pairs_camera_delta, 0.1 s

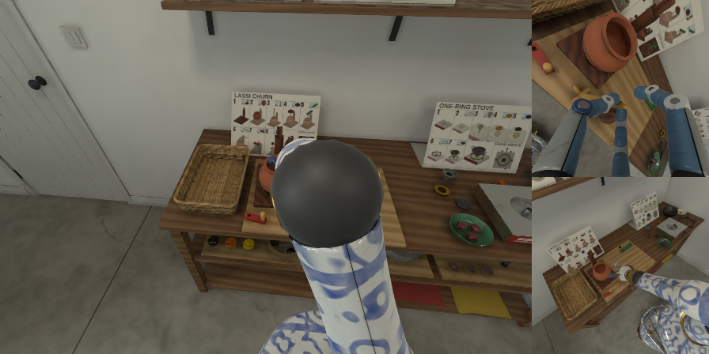R 103 7 799, 10 0 99, 91 -41 -9, 21, tips 0 -10 147, 27 15 147, -12 8 147. Base. Camera 825, 0 -70 -71

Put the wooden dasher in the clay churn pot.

position x=+0 y=+0 z=+0 grip=-15 thumb thumb_x=+0 thumb_y=+5 thumb_z=-2 index index_x=+0 index_y=+0 index_z=+0 middle middle_x=+7 middle_y=-7 middle_z=-4 | base forward=+0 left=+0 turn_left=+0.0
